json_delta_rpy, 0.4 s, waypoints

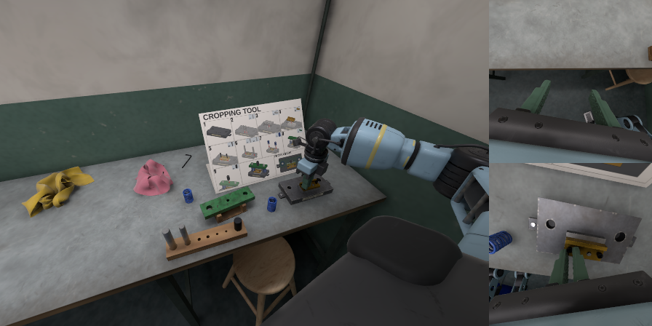R 460 -485 63, 0 0 -100, 19 -98 0, 9. L 461 330 146, 42 -20 -89, -44 -90 0, 68. Base. Head -32 39. Camera 176 -45 546, 66 -41 -63, -53 -85 0

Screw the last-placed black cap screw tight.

{"right": {"position": {"x": -0.2, "y": 3.2, "z": -0.1}, "rotation": {"roll": 0.0, "pitch": 0.0, "yaw": -27.4}, "grip": 0.00}, "base": {"forward": 0.0, "left": -0.1, "turn_left": 0.0}}
